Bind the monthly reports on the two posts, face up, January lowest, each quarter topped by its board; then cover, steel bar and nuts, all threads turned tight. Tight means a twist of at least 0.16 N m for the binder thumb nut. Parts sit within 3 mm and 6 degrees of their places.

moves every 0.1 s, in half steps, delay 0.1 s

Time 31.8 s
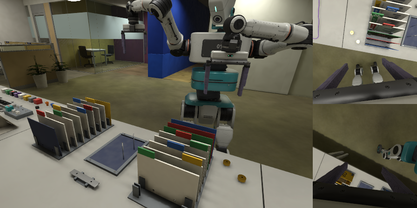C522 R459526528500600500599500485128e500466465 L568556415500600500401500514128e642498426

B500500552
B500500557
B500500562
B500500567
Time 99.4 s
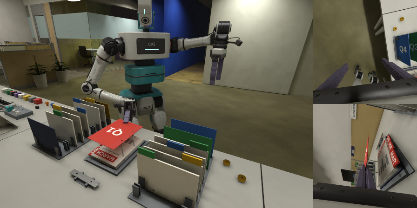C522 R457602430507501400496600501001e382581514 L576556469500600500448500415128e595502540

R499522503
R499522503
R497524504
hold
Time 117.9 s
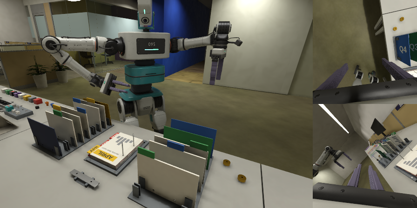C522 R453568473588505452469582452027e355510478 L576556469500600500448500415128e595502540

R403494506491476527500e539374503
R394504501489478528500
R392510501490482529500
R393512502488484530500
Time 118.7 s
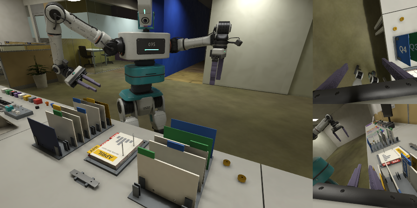C522 R408570477588540474455554429027e369473478 L576556469500600500448500415128e595502540

R392514520479490530500
R396518523478492528500
R398524524474492525500
R414546523470492521500
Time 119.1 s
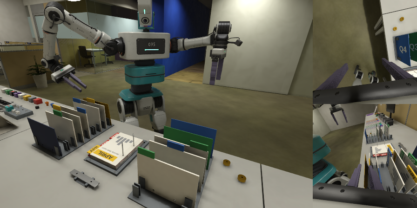C522 R384574482579555473451531419027e368474480 L576556469500600500448500415128e595502540

R439572520466494516500
R476590509468496511500
R508598494470498507500
R519572489479498503500
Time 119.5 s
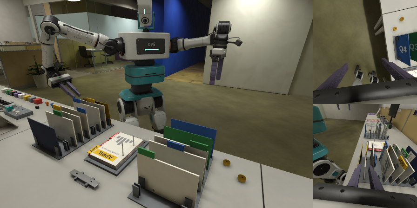C522 R374589485575555463453505412027e358488483 L576556469500600500448500415128e595502540

R511532495
R502506499
hold
hold
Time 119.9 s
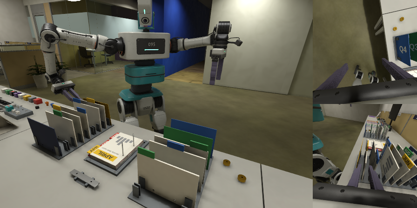C522 R376596484575553460453499412027e355498483 L576556469500600500448500415128e595502540

R510518493
R521536488
R526544485
R524540486
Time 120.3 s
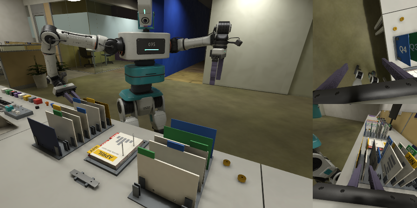C522 R378600483575553460453500412027e354500482 L576556469500600500448500415128e595502540

R514524491
hold
hold
R500500500500500500473
hold
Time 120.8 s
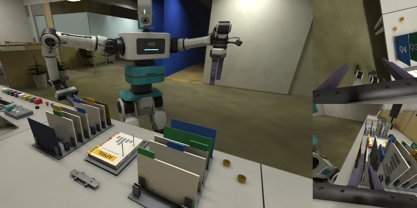C522 R381605481575553460453500412027e354503482 L576556469500600500448500415128e595502540

hold
hold
hold
hold
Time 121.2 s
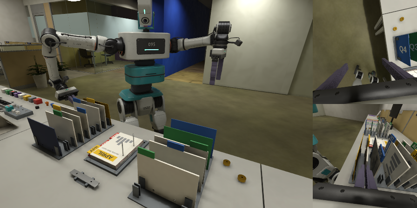C522 R381605481575553460453500412004e354503482 L576556469500600500448500415128e595502540

R499492498
R499460498
R501426497
R515406490495502494500e516422515
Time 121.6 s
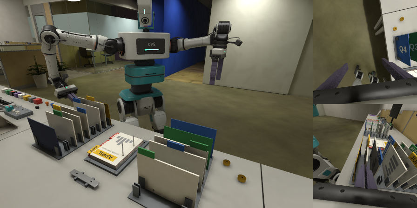C522 R381600481575554461453501412004e354499482 L576556469500600500448500415128e595502540

R531404481493502486500
R549412468500508478500
R562422457514516473500
R567430446521520474500
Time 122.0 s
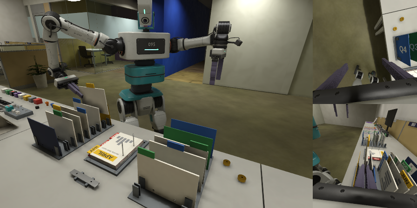C522 R389581476578546457449506414004e359483485 L576556469500600500448500415128e595502540

R570440438522520476500
R568454430523520478500
R565464423523520478500
R563472414524522480500
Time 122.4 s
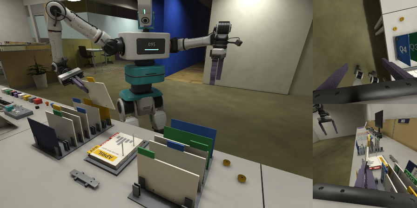C522 R404569462578541453440530426004e367470485 L576556469500600500448500415128e595502540

R562480411524524480500
R559484410522524481500
R556488409521526483500
R558492408521528483500
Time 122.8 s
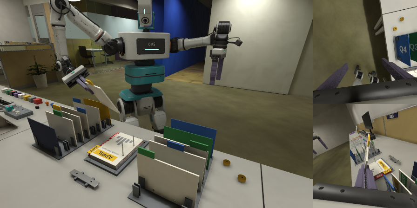C522 R418565443575540447434550444004e373464484 L576556469500600500448500415128e595502540

R561494409518530482500
R564496410518530482500
R564498412516530482500e477536484
R569502416511528477500e469560468
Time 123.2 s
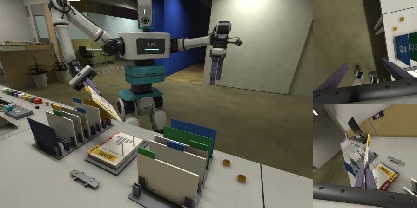C522 R432564423567540438431565468004e372465484 L576556469500600500448500415128e595502540

R573510421509526473500e461586456
R575516429504526471500e462614447
R573520443501524471500
R554522470501524473500
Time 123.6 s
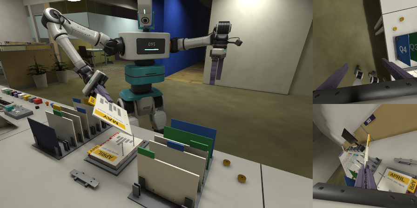C522 R449567408561532427441579485004e366482475 L576556469500600500448500415128e595502540

R539520493499522474500
R524522517497524475500
R513524542495526476500
R511526566495526476500
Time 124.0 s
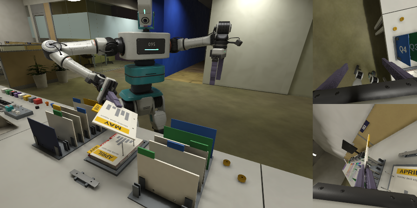C522 R456571408552520417456590494004e356518476 L576556469500600500448500415128e595502540

R511528583495526476500
R508534591497528475500
R504542591498528477500
R500556571499530479500
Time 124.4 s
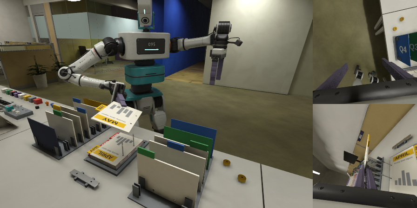C522 R458578426535509407472596499004e359555496 L576556469500600500448500415128e595502540

R501570539497530479500
R503582505497530479500
R500584476498528477500
R498564468499520480500
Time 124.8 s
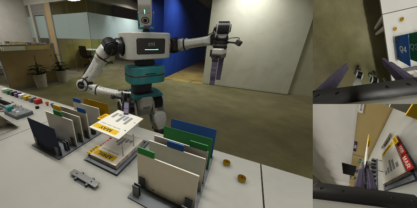C522 R458594433514503401488599502004e375576515 L576556469500600500448500415128e595502540

R499530483
R500506496502502499500
hold
hold
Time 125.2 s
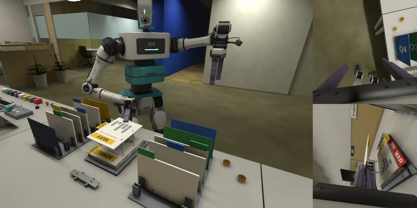C522 R458600429507503400495600503004e382581517 L576556469500600500448500415128e595502540

hold
R501506502497500499500
R503512501e506504495
R503512501498502501500e507504492
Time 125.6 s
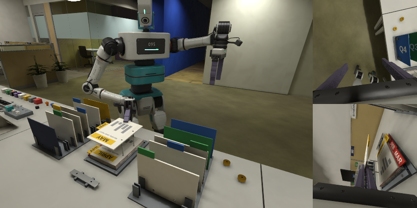C522 R458601429507503400496600502004e383581517 L576556469500600500448500415128e595502540

R502510499e505504496
R500510500
R500510500
R500508500
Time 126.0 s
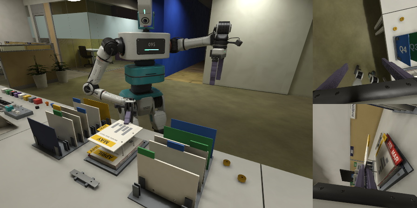C522 R458604429506502400495600502004e384582516 L576556469500600500448500415128e595502540

R500508500
hold
hold
hold
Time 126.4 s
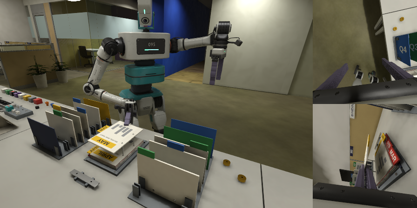C522 R458605429506502400495600502004e385582516 L576556469500600500448500415128e595502540

R500518500503500496500
R500538500508500494500
R500546500510500493500
R499542498512500492515
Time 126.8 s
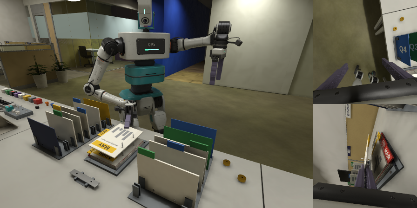C522 R458611429506506400498600506004e385583516 L576556469500600500448500415128e595502540

R500526500
R500508500
hold
hold
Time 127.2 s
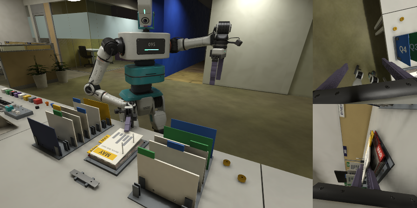C522 R458615429507511401501599511019e386583516 L576556469500600500448500415128e595502540

hold
hold
Re496496473
Re492492446
Re491488435
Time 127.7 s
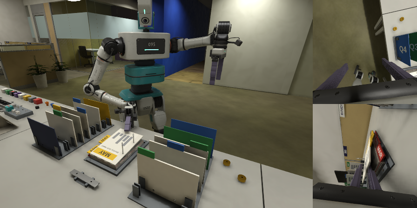C522 R458615429506510401501599510019e385583514 L576556469500600500448500415128e595502540

Re495488438
Re499488438
Re503486441
Re505486445
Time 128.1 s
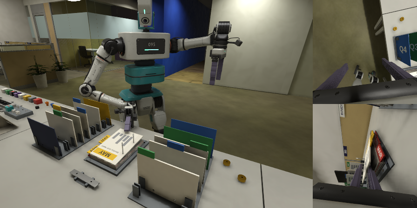C522 R458615429506510401501599510019e384580501 L576556469500600500448500415128e595502540

R498498514e502490468
R495496531e496496497
R492496544e493500514
R491494546500500500508
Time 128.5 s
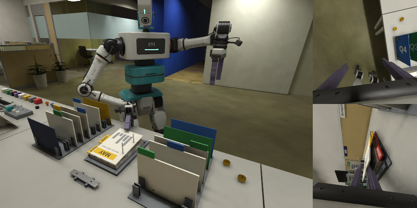C522 R457615434506511401501599511019e384578494 L576556469500600500448500415128e595502540

R496464524503494505500
R498428492507484514500
R499404479507476519500
R500396482504474522500
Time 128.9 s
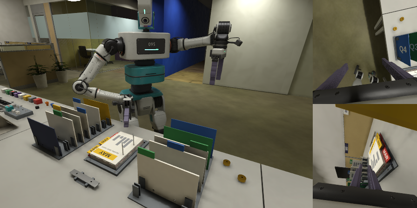C522 R456604436514515402493599514019e378573493 L576556469500600500448500415128e595502540

R505400473500472524500
R508406452493470523500e454398440
R504420434489472523500
R496436422485476525500
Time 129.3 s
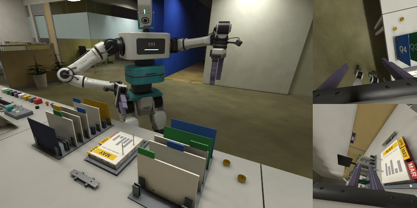C522 R457583428531518407473596509027e366554481 L576556469500600500448500415128e595502540

R485450421486478527500
R468458424485480529500
R457468432485486529500
R451476444484490532500
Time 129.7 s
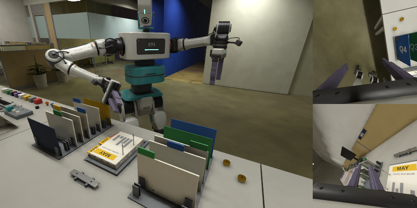C522 R452572411542516411453588493027e358529475 L576556469500600500448500415128e595502540

R444484460485492534500
R433490476484492532500
R418496495488490530500
R404498512490488531500
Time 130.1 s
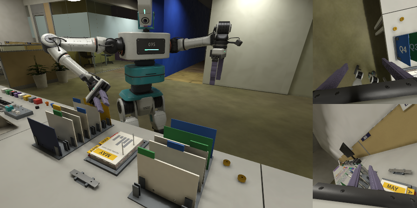C522 R439569404545516412434573480027e356510477 L576556469500600500448500415128e595502540

R400498528493486528500
R402500536497482526500
R405500543499480525500
R407502546500478524500
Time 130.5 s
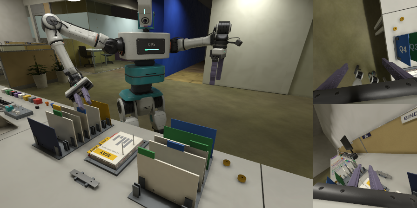C522 R417569410552523417424556468027e359487482 L576556469500600500448500415128e595502540

R410502552503474525500
R409502555505474524500
R409502556507474523500
R412502557507472523500
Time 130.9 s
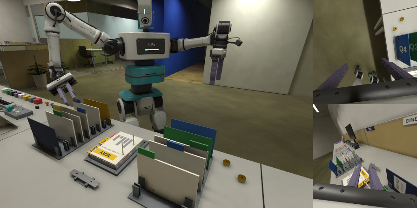C522 R397569422561535429422543455027e365473484 L576556469500600500448500415128e595502540

R411504560505470524500
R411504560503470525500
R411508560500472524500
R411512560498472523500
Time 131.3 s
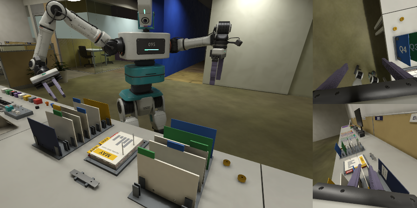C522 R377570435567550445427530439027e368471483 L576556469500600500448500415128e595502540

R414524561494470520500
R417536557489470519500
R433556545484472517500
R452574529479474512500
